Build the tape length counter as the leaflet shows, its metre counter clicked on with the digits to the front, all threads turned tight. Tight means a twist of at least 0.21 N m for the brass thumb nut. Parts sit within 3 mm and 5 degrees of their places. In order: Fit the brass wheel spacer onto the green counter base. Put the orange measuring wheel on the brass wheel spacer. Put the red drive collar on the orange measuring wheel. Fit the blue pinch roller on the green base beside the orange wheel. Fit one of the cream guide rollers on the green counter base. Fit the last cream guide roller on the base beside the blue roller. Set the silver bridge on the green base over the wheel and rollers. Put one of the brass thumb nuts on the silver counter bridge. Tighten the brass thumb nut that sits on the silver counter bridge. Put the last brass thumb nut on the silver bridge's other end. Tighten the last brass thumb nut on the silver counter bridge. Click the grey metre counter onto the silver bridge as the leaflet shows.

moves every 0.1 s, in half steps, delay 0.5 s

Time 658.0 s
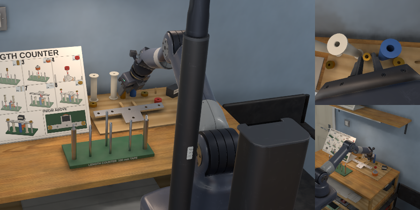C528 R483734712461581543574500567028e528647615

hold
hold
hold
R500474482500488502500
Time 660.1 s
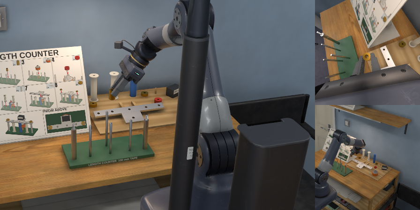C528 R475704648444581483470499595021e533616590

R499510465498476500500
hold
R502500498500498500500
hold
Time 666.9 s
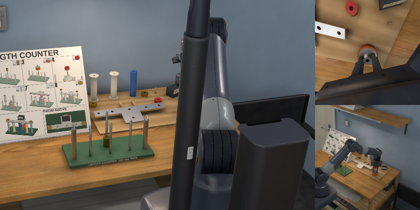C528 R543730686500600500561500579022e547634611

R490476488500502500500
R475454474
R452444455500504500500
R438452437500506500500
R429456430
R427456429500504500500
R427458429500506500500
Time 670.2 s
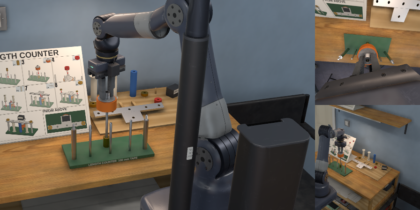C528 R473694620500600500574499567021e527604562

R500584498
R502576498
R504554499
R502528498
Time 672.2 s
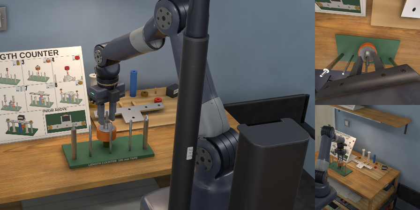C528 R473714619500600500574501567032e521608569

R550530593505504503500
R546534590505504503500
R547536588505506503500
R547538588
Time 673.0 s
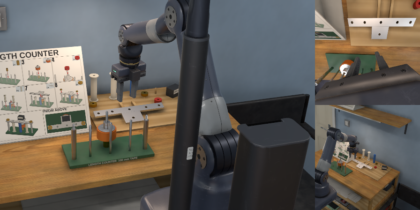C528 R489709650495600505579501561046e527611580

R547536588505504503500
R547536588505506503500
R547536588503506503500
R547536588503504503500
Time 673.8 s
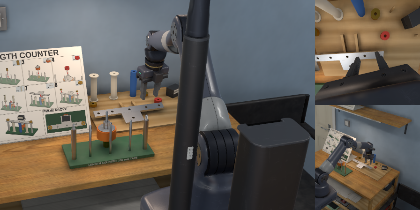C528 R509726689492599511583501555046e533632606

hold
hold
hold
hold
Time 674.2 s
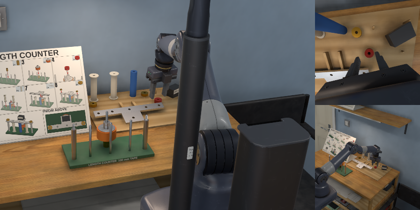C528 R517733705491599514585500553046e537647617

hold
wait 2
R498508498
R498520498
R498524498
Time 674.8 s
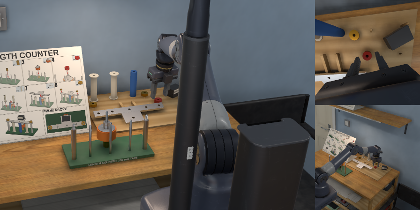C528 R518733706491599514585500553046e537650618

R498520500502500502500
R498512500
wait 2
R502498498500500500460
R502498498500500500460
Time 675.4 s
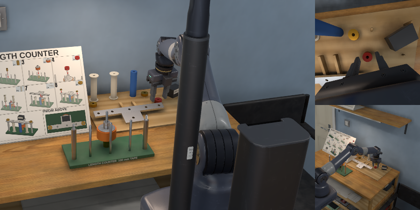C528 R517737706491599514585500553046e537651619

R500498498500500500460
R500498498500500500465
hold
hold
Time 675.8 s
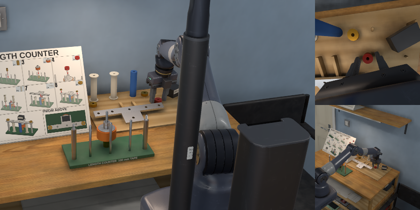C528 R517738706490598515585501553046e537652619

hold
hold
R499466494
R493438484500500498500
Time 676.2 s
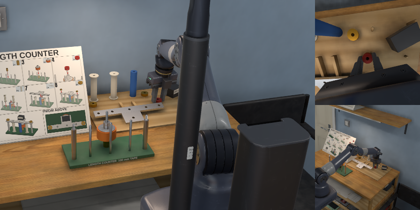C528 R517738706490598515585501553029e537652619

R479432455
R463444426
R456452409
R453460404500500500500
R455464404
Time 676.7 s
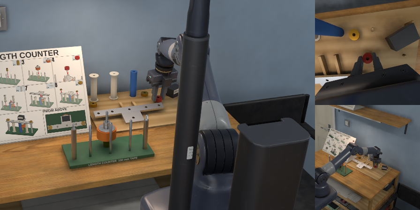C528 R517734706490598515585500553028e537650618

R455464406
R455464406
R455464406
R455464406
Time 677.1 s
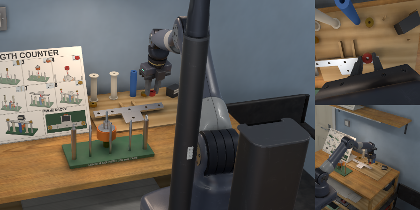C528 R509723690491598515585500553028e534633608

R453464406
R455464404
R455464404
R455464406
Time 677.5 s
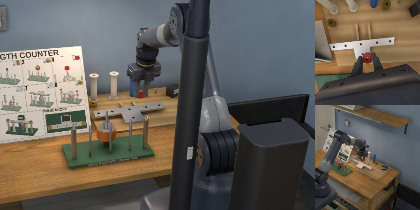C528 R498715670491598516585499553028e531619593

R454464408
R455464406
R458470409
R463492425
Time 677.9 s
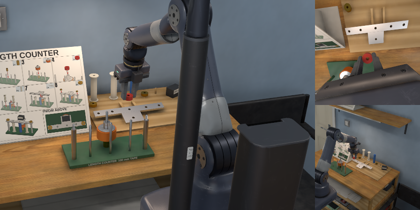C528 R488708649491598516585499553028e529610578

R473512445
R487514473
R498504491
hold
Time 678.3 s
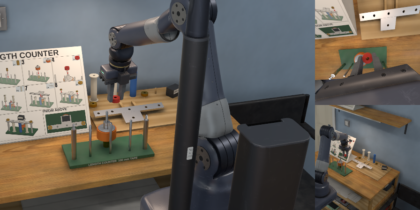C528 R478701629491598515585499553028e530603564

hold
hold
hold
hold
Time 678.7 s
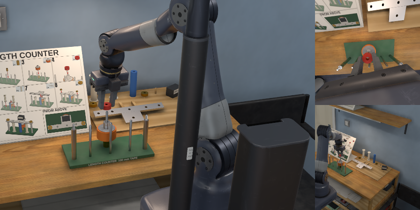C528 R473702619491598515585500553028e530602559

R503500503
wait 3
R502504498
R505512497
R504518499
R502522500
R502538498
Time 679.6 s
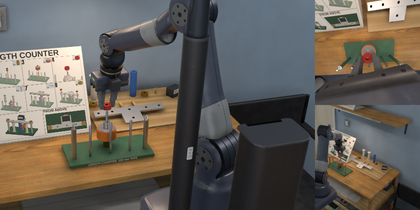C528 R473702620491598515585500553028e529602559

R502552498
R502542498
R502520500
R502506498
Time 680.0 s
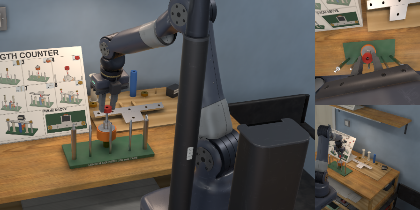C528 R473705620491598515585500553028e529602560

hold
hold
R502500498500500500512
hold
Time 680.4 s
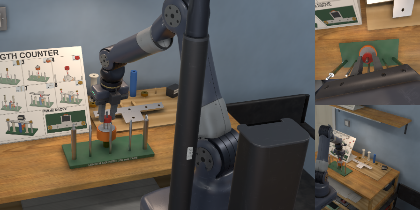C528 R473714620491598515585500553028e525604563

R502500500
hold
R502482500
R500452500
R506440522504504501500
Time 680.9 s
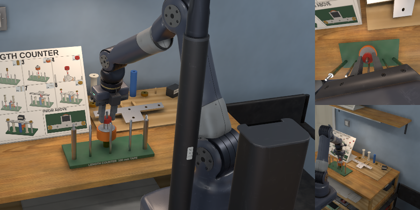C528 R473714620491598515585500553032e525604563

R514452560507508504500
R519476592509510504500
R520494605509510504500
R522502609511510504500
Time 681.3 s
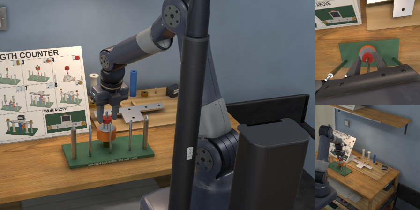C528 R473713620491598515585500553040e526604563

R522506609511512504500
R522506607511512504500
R522506609511510504500
R523506609513510505500
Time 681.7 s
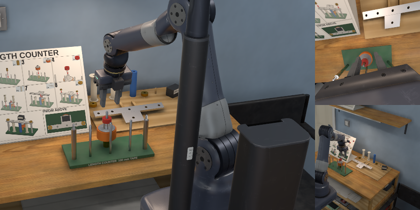C528 R475704631490597520587499549040e528604564

R522506607513510505500
R522506605511510504500
R522506607511510504500
R522504607511510504500
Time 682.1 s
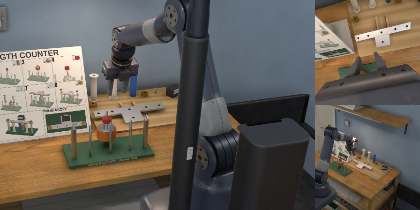C528 R480705654489595528591499541040e527609575

R522504607511512504500
R522506607511512504500
R522506607513510505500
R520504596512510503500
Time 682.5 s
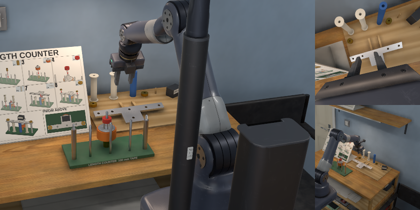C528 R484706678488592536594499534040e526617588

R516502577510508502500
R510500547
R506498520503502503500
hold
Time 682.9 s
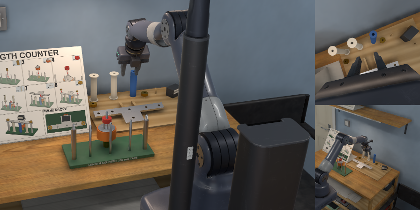C528 R489708701489589544596499526040e525629601

hold
hold
hold
hold
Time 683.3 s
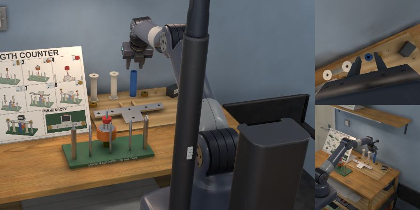C528 R493709718490586550598500521040e526641611

R500498498
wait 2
R501518496
R499536496
R498544498
R500536498
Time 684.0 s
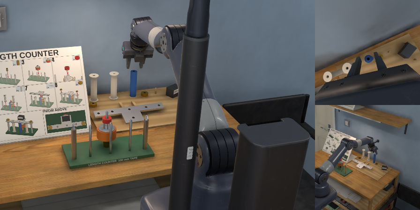C528 R492709719489586550598500521040e526641611

R501524496
hold
hold
R502498498500500500460
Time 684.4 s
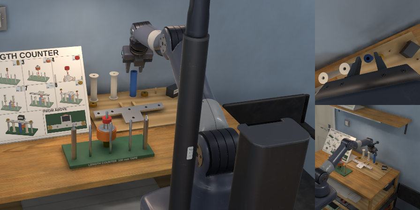C528 R492714718489586550598500521040e525642611

hold
hold
hold
hold
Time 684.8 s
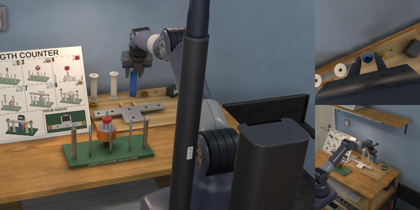C528 R492718718489586550598500521040e525644612

hold
hold
hold
R500470500
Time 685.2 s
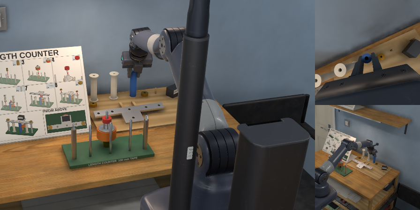C528 R492718718489586550598500521025e525644612

R499442494
R497432469
R495444440500502498500
R491456416500504498500
R489464401500504500500
R487468397500504500500
R489468399498506500500
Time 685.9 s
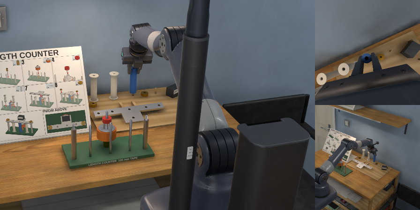C528 R492712718489586550598500521025e525642611

R489470399
R489468399500504500500
R489468399500504500500
R489468399498504500500
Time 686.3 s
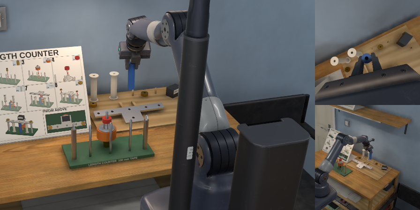C528 R490703702491585551598500519025e526625598

R489470399498504500500
R489470399500504500500
R489470399500504500500
R489468399500506500500
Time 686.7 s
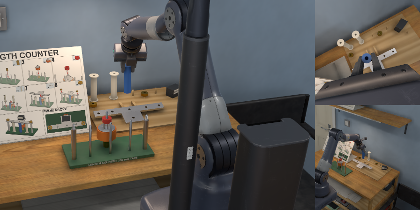C528 R487696680493585551599499515025e527612582

R489468401
R489470401498504500500
R487470399498504500500
R487472401500504500500
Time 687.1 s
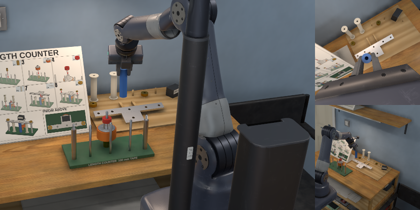C528 R484690658494585552599499512025e531604566

R487480399500506502500
R489494401
R493520427498504500500
R496538454
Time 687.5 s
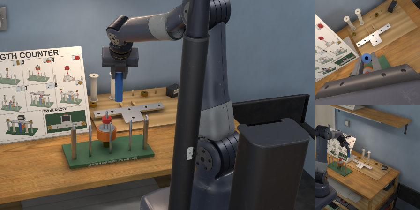C528 R481684637496585552600499509025e537599551

R498530479
hold
R502500500
hold
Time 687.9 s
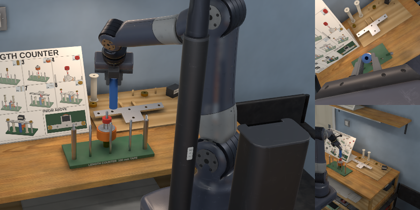C528 R478680615497585552600500505025e544597541

hold
hold
hold
R502500502
